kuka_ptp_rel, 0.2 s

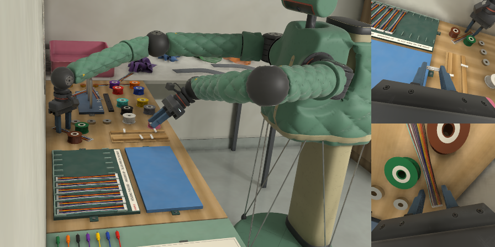R joints 89 15 -101 52 -84 80 82, 1031 -88 792, 0 0 -100, 71 70 0, 42. L joints 104 41 -115 131 35 -79 105, 711 107 889, 77 2 -64, 3 -100 0, 32. Torso joints 554. Base. Camera 1077 1688 1545, -28 -89 -37, -96 26 9

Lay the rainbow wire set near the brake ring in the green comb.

R: PTP_REL {A1 -0.07, A2 -0.08, A3 0.01, A4 -0.22, A5 0.02, A6 0.00, A7 -0.16}
R: GRIP(1.7)
L: GRIP(0.0)
